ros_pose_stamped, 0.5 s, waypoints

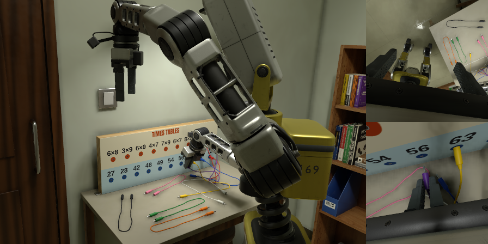R 263 -663 69, 30 -35 -89, -76 -65 0, 10. L 401 -43 523, 0 0 -100, 0 -100 0, 110. Base. Camera 176 805 668, 8 -97 -25, -100 -9 3
right_pose: {position: {x: 0.2629, y: -0.6631, z: 0.0693}, orientation: {x: 0.882, y: -0.407, z: 0.216, w: 0.101}}
right_gripper: {position: 0.0105}
left_pose: {position: {x: 0.4015, y: -0.0427, z: 0.5229}, orientation: {x: 1.000, y: 0.000, z: 0.000, w: 0.000}}
left_gripper: {position: 0.1100}
base: {forward: 0.0000, left: 0.0000, turn_left: 0.000}

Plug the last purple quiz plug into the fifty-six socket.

right_pose: {position: {x: 0.2706, y: -0.6737, z: 0.0692}, orientation: {x: 0.881, y: -0.407, z: 0.218, w: 0.102}}
right_gripper: {position: 0.0000}
left_pose: {position: {x: 0.4011, y: -0.0423, z: 0.5230}, orientation: {x: 1.000, y: 0.000, z: 0.000, w: 0.000}}
base: {forward: 0.0000, left: 0.0001, turn_left: 0.000}
